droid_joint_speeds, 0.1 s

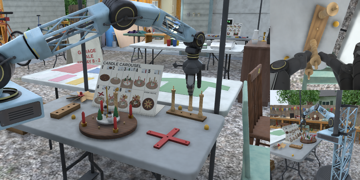R joints 26 64 25 52 -22 65 -32, 941 -232 155, 5 3 -100, 89 44 6, 10, tips 0 -18 174, 30 103 174, 0 16 176, -30 95 176. Torso joints 488. Base. Camera -179 -978 578, 65 69 -30, 72 -69 -1

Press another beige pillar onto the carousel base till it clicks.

[0.10, -0.48, 0.09, 0.64, 0.01, -0.13, 0.17, 1.00, 0.000, 0.000, 0.000, 0.000, 0.000, 0.000, 0.000, 0.000, 0.000, 0.000, 0.000, 0.000, 0.004, 0.000, 0.000, 0.00]
